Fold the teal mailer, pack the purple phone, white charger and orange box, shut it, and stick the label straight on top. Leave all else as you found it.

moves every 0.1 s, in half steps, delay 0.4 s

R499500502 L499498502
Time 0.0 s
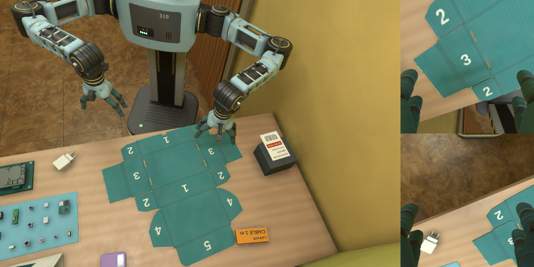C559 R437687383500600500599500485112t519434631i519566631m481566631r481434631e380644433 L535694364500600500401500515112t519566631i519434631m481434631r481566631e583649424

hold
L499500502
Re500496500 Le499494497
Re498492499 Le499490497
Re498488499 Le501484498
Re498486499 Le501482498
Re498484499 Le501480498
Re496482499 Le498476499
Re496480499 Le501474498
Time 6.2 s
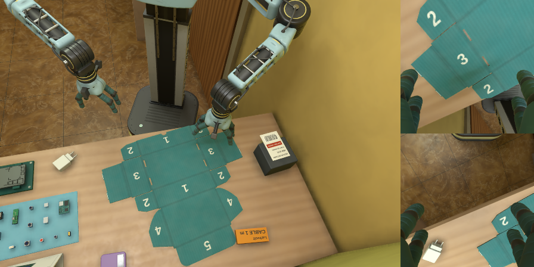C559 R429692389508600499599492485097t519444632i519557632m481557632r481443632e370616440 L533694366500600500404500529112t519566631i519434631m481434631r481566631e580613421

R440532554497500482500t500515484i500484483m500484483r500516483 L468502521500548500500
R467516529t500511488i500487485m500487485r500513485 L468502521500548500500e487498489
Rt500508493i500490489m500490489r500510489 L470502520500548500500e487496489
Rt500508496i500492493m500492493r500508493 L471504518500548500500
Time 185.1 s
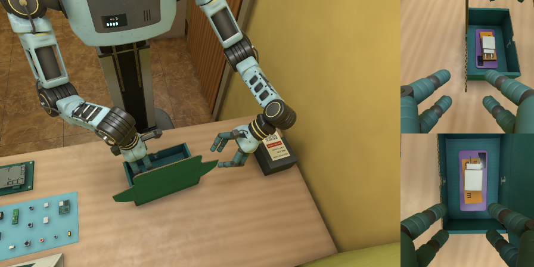C559 R472685333520598508538500408047t519468630i519532631m481532631r481468631e408665371 L536678335440577477462498592039t519528631i519472631m481473631r481528632e550651421

R446472417518500466500e438444458 L499498502
R482498408515500469500e474448451
R512518407513500473500e509460453
R535536425508502482500
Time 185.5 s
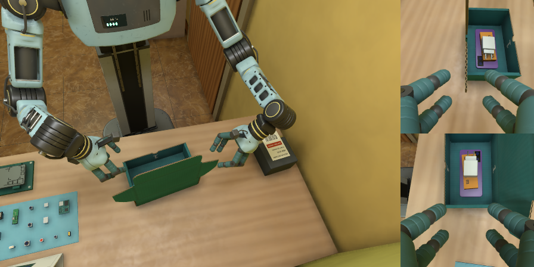C559 R455673324539591517538501408047t519468630i519532631m481532631r481468631e388660364 L536678335440577477462498592039t519528631i519472631m481473631r481528632e550652421

R547544448504502489500
R538536475
hold
hold
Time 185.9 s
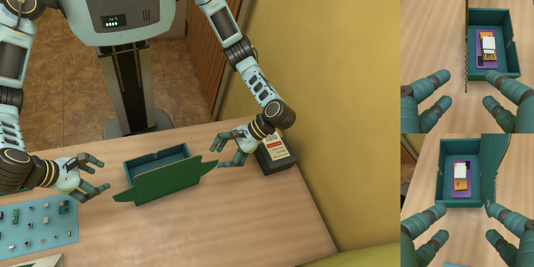C559 R449671311553581525539502408047t519468630i519532631m481532631r481468631e381651357 L536678335441577477462498592039t519528631i519472631m481473631r481528632e550651421

R501502503
hold
hold
hold
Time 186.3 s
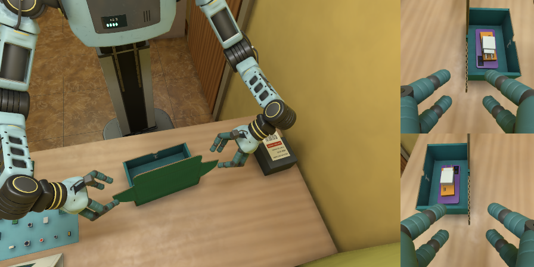C559 R456677302559576527539503408047t519468630i519532631m481532631r481468631e387650353 L536678335440577477462498592039t519528631i519472631m481473631r481528632e550652421

hold
R501498503
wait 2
R510516508t500505500i500495500m500495500r500505500 L488514498499500502500t500494500i500505500m500506500r500494500
R520530511498500499500 L477526492497500501500
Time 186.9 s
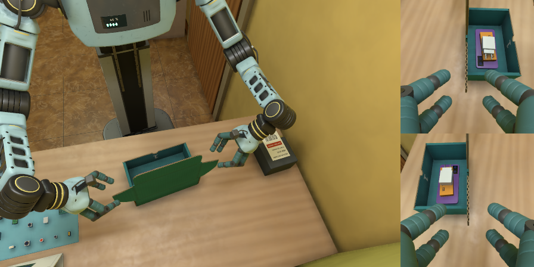C559 R456677302559577527539502408047t519468630i519532631m481532631r481468631e387650353 L536678335440577477462498592039t519528631i519472631m481473631r481528632e550652421

R523538512i500495500 L472534491t500494500i500505500m500506500r500494500
R523534512t500504500i500495500m500495500r500505500 L473532491t500494500i500505500m500506500r500494500
R522530511t500504500i500495500m500495500r500505500 L477530494t500494500i500505500m500506500r500494500
R521526513t500504500i500495500m500495500r500505500 L478526495t500494500i500505500m500506500r500494500
R516518509t500504500i500495500m500495500r500505500 L484518497t500494500i500505500m500506500r500494500
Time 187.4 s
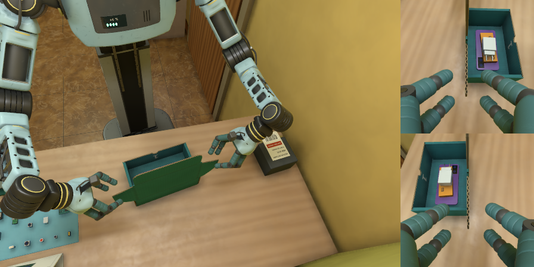C559 R458681303559577526539502408040t519472631i519528631m481528631r481472631e388651354 L534680334440577477462498592030t519523631i519476631m481477631r481523632e550652421

Rt500504500i500495500m500495500r500505500 Lt500494500i500505500m500506500r500494500
Rt500504500i500495500m500495500r500505500 Lt500494500i500505500m500506500r500494500
Rt500504500i500495500m500495500r500505500 Lt500494500i500505500m500506500r500494500
Rt500504500i500495500m500495500r500505500 Lt500494500i500505500m500506500r500494500
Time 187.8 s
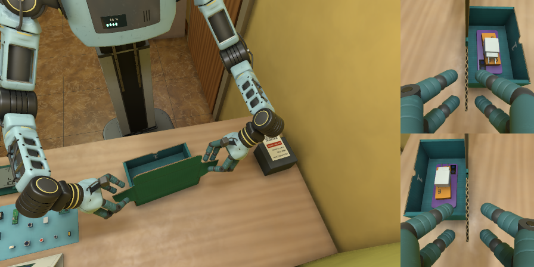C559 R462686304559577526539502408030t519477631i519523631m481523631r481477631e390653355 L530686333440576477462498592018t519516631i519482631m481484631r481517632e547654420

Rt500504500i500495500m500495500r500505500 Lt500495500i500505500m500506500r500494500
Rt500504500i500495500m500495500r500505500 Lt500499499i500505500m500501499r500495499
R499498504500504500500t500504500i500495500m500495500r500505500 L499500504500496500500t500500499i500505500m500500499r500499499
R497500509500516500500t500504500i500495500m500495500r500505500 L496502507500484500500t500492497i500508496m500511495r500490495
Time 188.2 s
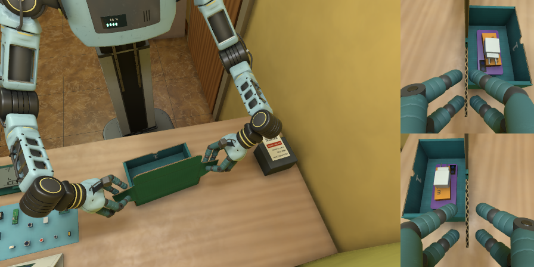C559 R463687304559577526539502408019t519482631i519517631m481517631r481483631e390653355 L529686332440576477462498592005t519508632i519487631m481490631r481510632e546654420

R495500515500530500500t500504500i500495500m500495500r500505500 L494502513500470500500t500482491i500522487m500526486r500476486
R494500519500540500500t500504500i500495500m500495500r500505500 L490500518500460500500t500474484i500533476m500537474r500465475
R495500522500546500500t500504500i500495500m500501500r500505500 L489500520500454500500t500474483i500535474m500539471r500464472
R497500522500548500500t500504501i500496500m500501500r500504500 L490500518500452500500r500465473
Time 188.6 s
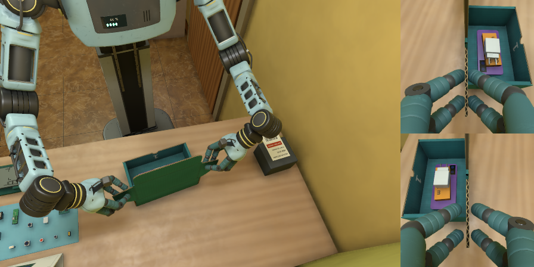C559 R463687305559577525538502407009t519487631i519512631m481512631r481488631e390653355 L529687332440576476460498592000t519507631i519491632m481491632r481507632e546655420

R497500520500548500500t500504499i500493497m500490496r500507497 L488500517500452500500
R499500521500546500500t500513493i500478487m500473486r500520488 L487500515500452500500m500538471
R501500522500546500500t500521486i500467475m500461473r500531477 L485500514500452500500
R503500522500548500500t500524484i500466473m500460470r500533474 L485500514500452500500
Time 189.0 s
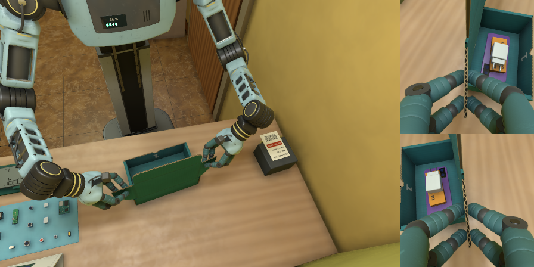C559 R462687307563577513519502402001t519490631i519507631m481510632r481493631e385657362 L528687334446577465444498583000t519505631i519492630m481492631r481505631e545659428

R505498523500548500500t500523485i500467474 L484500511502452501500
R506498521500548500500r500532475 L482500511502452501500
R508498520500548500500m500462471 L482500509500452500500
R511498518500548500500 L480500508500452500500
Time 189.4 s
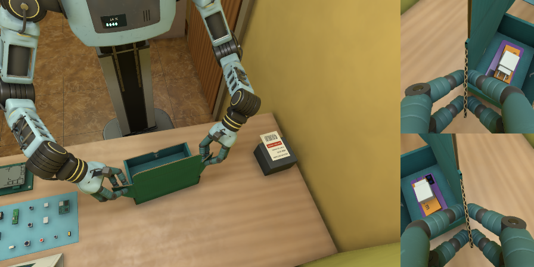C559 R462687310563577493488501401000t519492630i519505630m481509631r481496630e380661370 L526687337460577450421499561000t519505631i519492630m481492631r481505630e542664437

R511498518498546499500 L480500508500452500500
R511498518498546499500 L479500506500452500500
R513498519498548499500 L478500503500452500500
R515498518501548498500 L478500503500452500500
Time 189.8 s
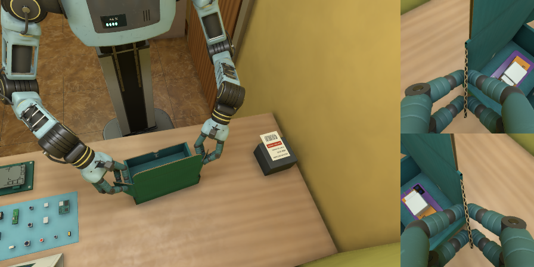C559 R462687312558578476460501408000t518492630i519505630m481509631r481497630e379665378 L524687338476578442407499537000t519505630i519492630m481492631r481505631e537667442

R516498516501544498500 L480500502500454500500
R511498512500532500500 L485498501500468500500
hold
hold
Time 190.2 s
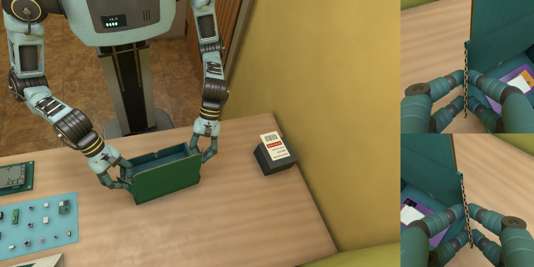C559 R464687315549578460437500423000t518492629i519505630m481509631r481496630e383668385 L521687339493578437400499509000t519504630i519492630m481492631r481505631e529671445

hold
Rm500461470
hold
R500498500499490497500t500512494i500481489m500478488r500518490 L497500501500504500500i500535473m500539470
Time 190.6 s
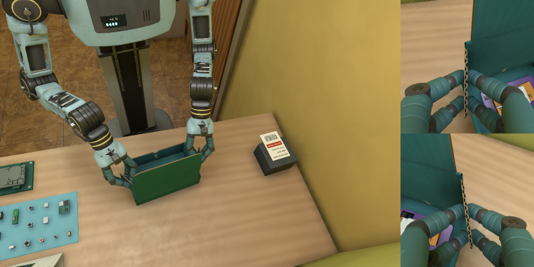C559 R465687316541578452424500435000t518492629i519505630m481509631r481496630e388671389 L519687339505578437400499492000t519504630i519492630m481492631r481505631e522672445

R496496499499474497500t500501500i500501500m500501500r500501500 L501500503500510500500
R493496496498460499500t500498500i500502500m500502500r500498500 L503500503500516500500
R490496492500454500500t500496500i500503500m500504500r500496500 L505500504500520500500m500538471
R491496491500452500500t500488500i500511499m500509499r500486500 L507500504500522500500
R489496488501450498500t500476501i500526498m500523498r500473500 L509500505499522502500
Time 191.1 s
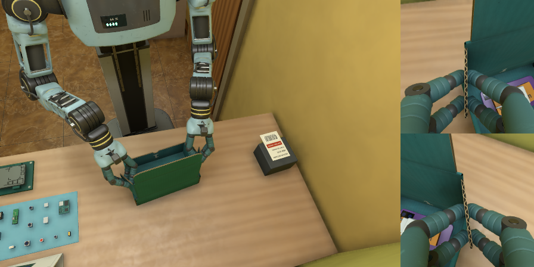C559 R465687316542578453426500433000t518492630i519506630m481509631r481496630e388671389 L519687339504577437400499492000t519504630i519492630m481493631r481505631e522672445

R487494487501450498500t500469501i500536498m500536496r500466500 L509500503499520502500
R486494485501450498500t500478501i500526500m500530497r500474500 L509500505500520500500
R478482484500452500500i500513500m500513499 L509500503500520500500
R463460484500452500500m500501501 L509500503500520500500
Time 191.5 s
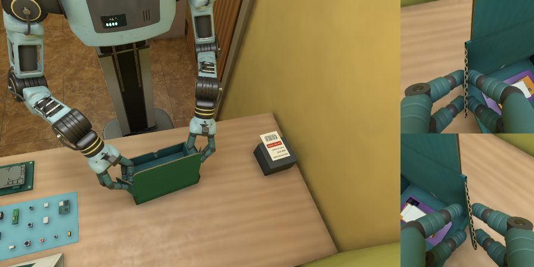C559 R464686315553577466446500416014t518484630i519514631m481518632r481488631e382668384 L520687339497577437400499504000t519505630i519492630m481492631r481505631e525672445

R460444480499454504500m500496502 L508500501499518502500
R473442474497456509500 L508500501499518502500
R497450463496460518500t500499500 L508500501499518502500
R520458452494464525500 L509500499500520500500
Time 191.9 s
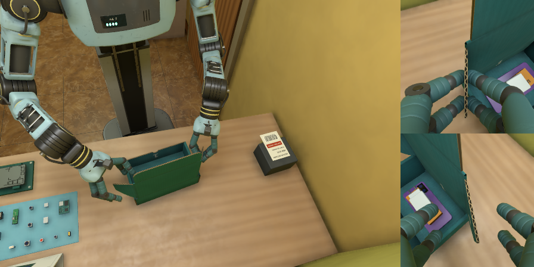C559 R461685312561577483472501404068t518458631i519543631m481547629r481459631e378664377 L521687339490577437401499516000t519505630i519492630m481492631r481505631e529671446

R537464447492466531500 L509500499500520500500
R544466445489466534500 L509500499500520500500
R544466445489468534500 L508500501499516502500
R544466443487468534500
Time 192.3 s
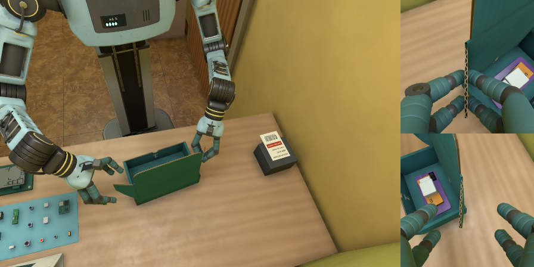C559 R457676308559581497497498400069t518457631i519543631m481543631r481458631e377657366 L523687339482577439404499527000t519505630i519492630m481492631r481505631e533670446

R546466446487468534500
R549466449487468534500
R559468467489474528500 L499500502500500500500
R580470495492482518500
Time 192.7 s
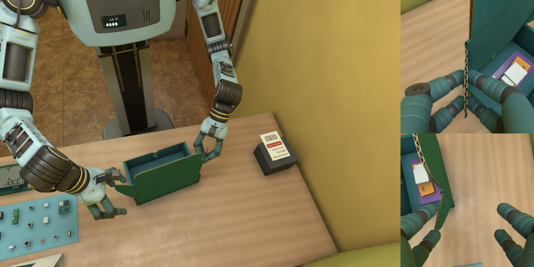C559 R463672299544590502516495401069t518457631i519543631m481543631r481458631e390648351 L524687339476577441407499536000t519505630i519492630m481493631r481505631e536668444

R598472522
R611474541
R616478551497500501500
R618482558
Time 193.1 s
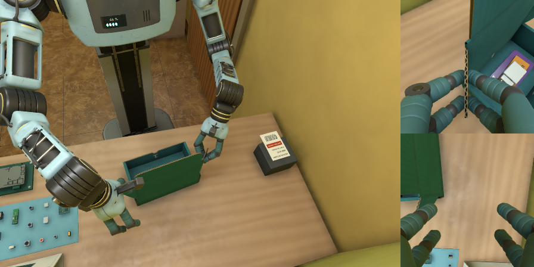C559 R473666290524597503536494407069t518457631i519543631m481543631r481458631e406636341 L524687339475577441407499538000t519505630i519492630m481493631r481505631e536668444

R616488562
R616494564 Lt500476485r500466474
R594496554
R558498536
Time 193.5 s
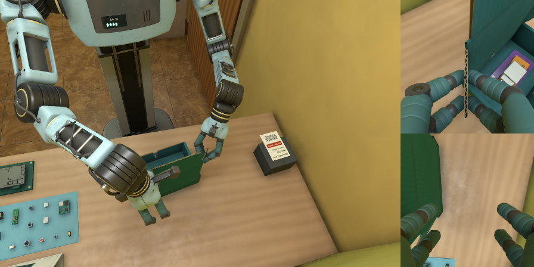C559 R489662295522598502539494408069t518457631i519543631m481543631r481458631e421630341 L524687339475577441407499538000t519505630i519492630m481493631r481505631e536668444

hold
hold
hold
hold
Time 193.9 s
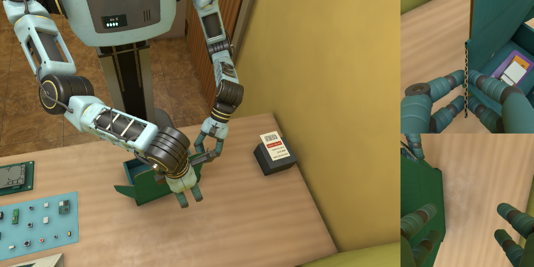C559 R510661305521598502539493408069t518457631i519543631m481543631r481458631e435625346 L524687339475577441407499538000t519505630i519492630m481493631r481505631e536668444

hold
hold
R496500501
hold
hold
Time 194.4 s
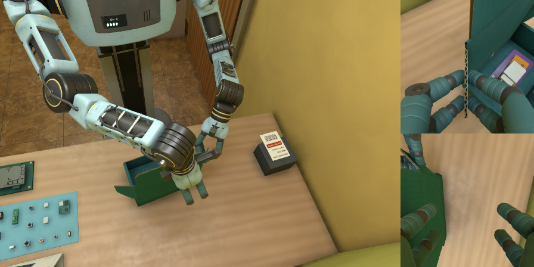C559 R511661307522598502539493408069t518457631i519543631m481543631r481458631e437625347 L524687339475577441407499538000t519505630i519492630m481493631r481505631e536668444

R496498501
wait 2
Li500535472m500538470
R500498513500498500500
R506498532500494500500
R504498550501492498500
R493498559
R477502562e465542499
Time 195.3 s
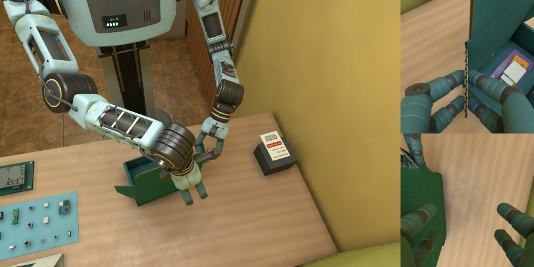C559 R511661306522598502539493408069t518457631i519543631m481543631r481458631e437625347 L524687339475577441407499538000t519505630i519492630m481493631r481505631e536668444

R471506562500500500500
R470514559
R474520552r500497501
R479528544t500496500r500496501 Li500533474m500539470
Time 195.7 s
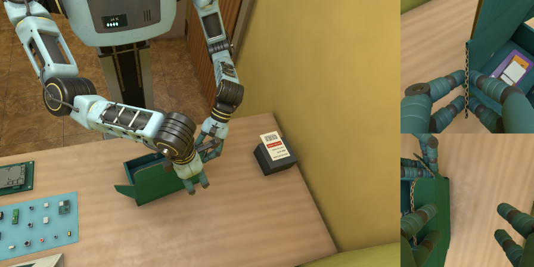C559 R511661314522597502542493409069t518457631i519543631m481543631r481459631e435629347 L524687339475577441408499538000t519505631i519493630m481492631r481505631e536668444

R482536536t500495500 L502498501
R484544528t500494500r500492500
R487548521r500489500
R489550513t500499500r500487500 Li500532476
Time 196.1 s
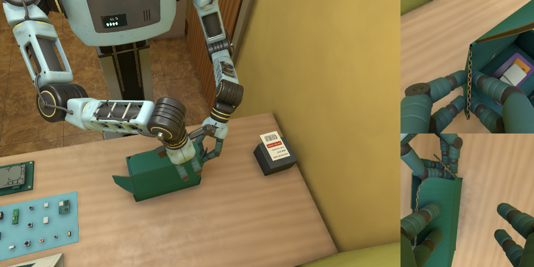C559 R507663323522597502541492409066t519461631i519543631m481543631r481462631e429636348 L524687339475576441408499539000t519506631i519494629m481492631r481505631e536668445

R493550508t500501500r500485500
R497550501t500502500r500487499
R501546496r500491499
R504542489
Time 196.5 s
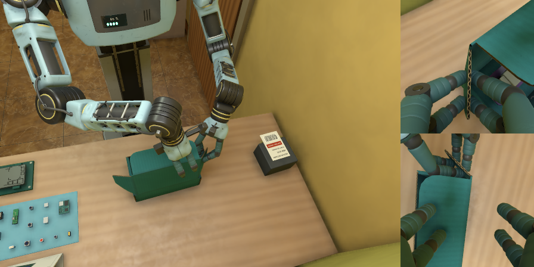C559 R505669328522598502542493409071t519455631i519543631m481543631r481464631e425641350 L524687339475576441408499539000t519506631i519494629m481493631r481505631e536668445

R505538485r500499500
R506532483r500503501
R506526483r500506501
R504518487r500508501
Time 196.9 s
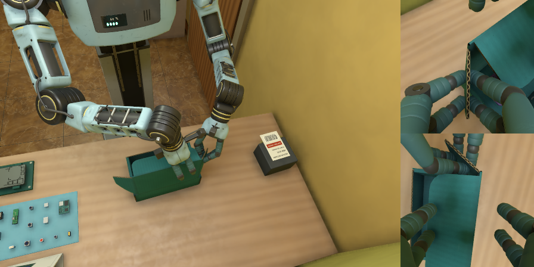C559 R505677328522598503542493409070t519457631i519543631m481543631r481449630e424644351 L524687339475577441408499538000t519506631i519494629m481493631r481505631e536668445

Rt500501500i500497501m500498500r500504501
Rt500505500i500491501m500492500r500510502
Rt500506500i500490500m500491500r500511502
Rt500506499i500491499m500491499r500512501
